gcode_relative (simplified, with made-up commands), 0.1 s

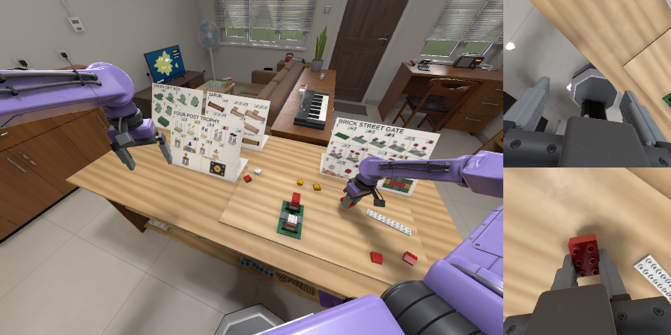R 414 -524 63, 1 0 -100, 6 -100 0, 31. L 560 177 335, 0 0 -100, 0 -100 0, 94. Base. Camera 129 -22 671, 69 -18 -70, -25 -97 0

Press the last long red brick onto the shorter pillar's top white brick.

T1 G91 G1 X-2.0 Y24.5 Z11.2 A0.1 B0.3 C-3.2 S0.2
